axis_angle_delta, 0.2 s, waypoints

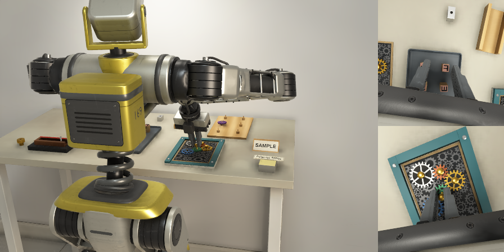R 343 -118 843, 35 -4 -93, -11 -99 0, 12. L 502 143 905, 41 -5 -91, -12 -99 0, 40. Base. Camera -914 -451 1387, 90 26 -35, 26 -96 -3

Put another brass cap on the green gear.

right position: 0.6 -0.1 -0.2; gripper: 0.0
left position: 0.0 0.0 0.0
base: 0.0 0.0 0.0
